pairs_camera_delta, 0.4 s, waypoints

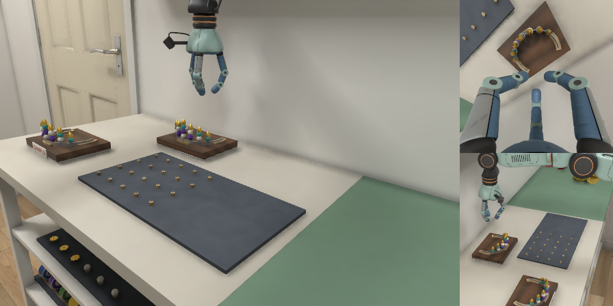R -65 -173 858, -2 93 38, 29 -36 89, 31, tips 0 -24 147, 20 12 147, -20 12 146. Base. Camera 303, 4 -94 -35

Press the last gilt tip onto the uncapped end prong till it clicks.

done
